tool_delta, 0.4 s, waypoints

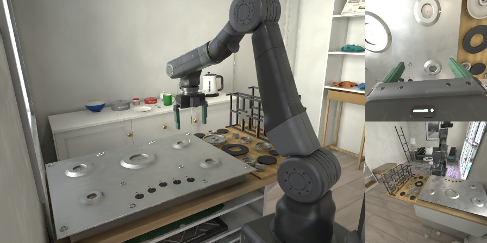R 23 332 1030, 0 100 -1, 89 0 45, 110. Base. Camera 519, -1 30 95, 100 4 0

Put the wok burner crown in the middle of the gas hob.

R581612546500500497500 B500500500
